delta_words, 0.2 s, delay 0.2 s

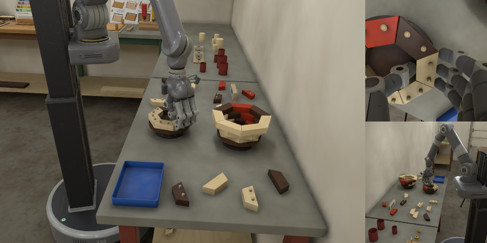R 0 534 947, 4 100 -4, 60 -6 -80, 33, tips 0 -29 175, 30 28 178, 0 27 179, -30 27 178. Base. Camera 610, 1 49 87, 100 -3 0

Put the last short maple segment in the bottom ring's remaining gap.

R right 1 up 30 near 33 ccw 7 open 27t500485500i500510500m500512500r500512500 B500500500
